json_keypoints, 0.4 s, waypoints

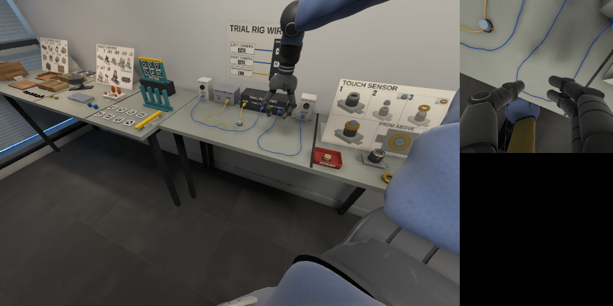R 677 -540 152, 0 1 -100, -45 -89 -1, 44, tips 0 -34 177, 15 32 178, -15 32 179. Base. Camera 131 -43 548, 67 -31 -68, -43 -90 0
{"arm": {"points": [676.1, -540.4, 271.9, 690.9, -511.1, 152.1, 662.2, -568.1, 151.7], "thumb": [0.0, -34.0, 177.0], "index": [15.2, 32.5, 178.0], "middle": [-15.2, 32.1, 178.6]}, "base": [0.0, 0.0, 0.000]}

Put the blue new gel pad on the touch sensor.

{"arm": {"points": [675.7, -540.4, 271.9, 690.8, -511.1, 152.2, 662.0, -568.2, 151.7], "thumb": [0.0, -34.2, 177.0], "index": [15.2, 32.5, 177.9], "middle": [-15.2, 32.2, 178.5]}, "base": [-0.2, -0.1, 0.180]}
